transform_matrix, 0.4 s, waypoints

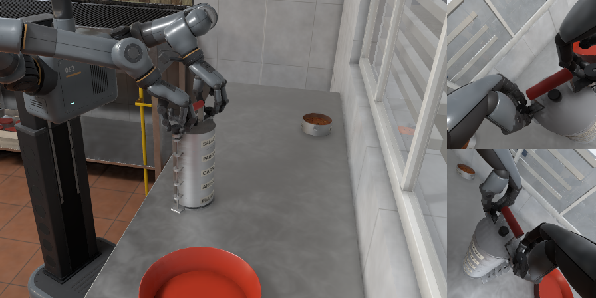R 574 -113 267, 0 0 -100, 86 51 0, 19, tips 16 29 123, 25 65 124, 6 65 124, -13 40 60. L 580 34 267, -1 1 -100, -99 -11 1, 19, tips 17 -29 123, 25 -63 124, 6 -65 124, -13 -40 61. Base. Camera 1217 -935 764, -45 75 -47, 85 53 3
right matrix: -0.510 0.860 -0.004 0.574 0.860 0.510 0.004 -0.113 0.006 -0.001 -1.000 0.267; gripper: 0.019; thumb: 0.016 0.029 0.123; index: 0.025 0.065 0.124; middle: 0.006 0.065 0.124; ring: -0.013 0.040 0.060
left matrix: 0.110 -0.994 -0.007 0.580 -0.994 -0.110 0.011 0.034 -0.012 0.006 -1.000 0.267; gripper: 0.019; thumb: 0.017 -0.029 0.123; index: 0.025 -0.063 0.124; middle: 0.006 -0.065 0.124; ring: -0.013 -0.040 0.061
base: 0.000 0.000 0.000

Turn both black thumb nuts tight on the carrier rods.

right matrix: 0.193 0.981 -0.008 0.576 0.981 -0.193 -0.002 -0.112 -0.004 -0.007 -1.000 0.267; gripper: 0.004; thumb: 0.019 0.048 0.117; index: 0.024 0.056 0.121; middle: 0.006 0.057 0.121; ring: -0.013 0.041 0.057
left matrix: -0.539 -0.842 -0.001 0.578 -0.842 0.539 0.001 0.034 0.000 0.002 -1.000 0.267; gripper: 0.005; thumb: 0.018 -0.038 0.121; index: 0.025 -0.061 0.123; middle: 0.006 -0.059 0.123; ring: -0.013 -0.041 0.058
